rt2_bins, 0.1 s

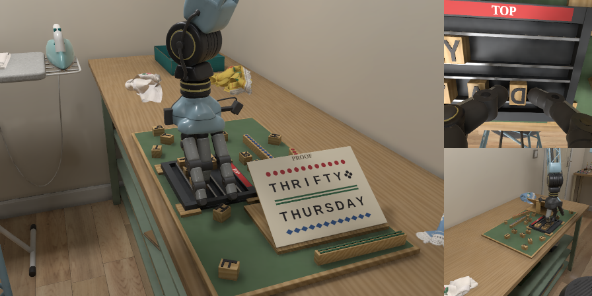R 403 190 49, 0 -3 -100, 35 -93 3, 24, tips 0 -25 176, 30 122 160, 0 23 178, -30 121 160. Camera 452 -630 484, 0 91 -41, 100 0 1

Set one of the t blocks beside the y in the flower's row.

0 128 128 133 128 128 128 208 128 126 128 128 128 128 128 131 128 128 128 128
